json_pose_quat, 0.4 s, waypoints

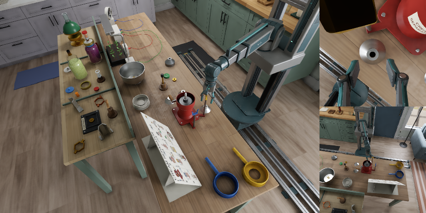R 646 216 83, 15 15 -98, 71 -71 0, 52. Camera 1167 917 1071, -16 -62 -77, -93 36 -9
{"arm": {"position": [0.646, 0.216, 0.083], "rotation": [0.040, -0.919, -0.380, -0.101], "gripper": 0.052}}

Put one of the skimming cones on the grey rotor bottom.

{"arm": {"position": [0.652, 0.223, 0.040]}}
